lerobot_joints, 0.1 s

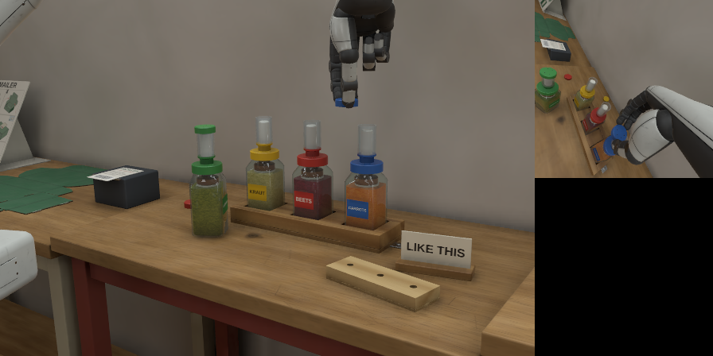R joints 61 40 56 10 92 -108, 511 -530 275, 1 1 -100, 97 24 1, 32, tips 21 37 176, 34 91 178, 9 90 178, -15 60 82, -31 58 75. Torso joints 517. Base. Camera -568 -695 393, 93 27 -24, 27 -96 -3
{"j1.pos": 61.0, "j2.pos": 39.7, "j3.pos": 55.8, "j4.pos": 9.9, "j5.pos": 91.9, "j6.pos": -108.4, "grip.pos": 24, "thumb_x.pos": 21.4, "thumb_y.pos": 36.8, "thumb_z.pos": 176.5, "index_x.pos": 33.5, "index_y.pos": 90.5, "index_z.pos": 178.3, "middle_x.pos": 9.0, "middle_y.pos": 90.5, "middle_z.pos": 178.1, "ring_x.pos": -14.6, "ring_y.pos": 59.7, "ring_z.pos": 81.7, "little_x.pos": -30.8, "little_y.pos": 58.3, "little_z.pos": 74.5, "t1.pos": 517.5, "forward.pos": 0.0, "left.pos": 0.0, "turn_left.pos": 0.0}

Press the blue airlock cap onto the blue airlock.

{"j1.pos": 60.6, "j2.pos": 39.3, "j3.pos": 57.4, "j4.pos": 12.7, "j5.pos": 82.8, "j6.pos": -98.3, "grip.pos": 13, "thumb_x.pos": 22.3, "thumb_y.pos": 44.8, "thumb_z.pos": 174.8, "index_x.pos": 32.8, "index_y.pos": 86.3, "index_z.pos": 177.2, "middle_x.pos": 8.9, "middle_y.pos": 86.6, "middle_z.pos": 177.0, "ring_x.pos": -15.0, "ring_y.pos": 60.2, "ring_z.pos": 81.3, "little_x.pos": -29.5, "little_y.pos": 57.4, "little_z.pos": 75.2, "t1.pos": 517.5, "forward.pos": -0.1, "left.pos": 0.0, "turn_left.pos": 0.0}
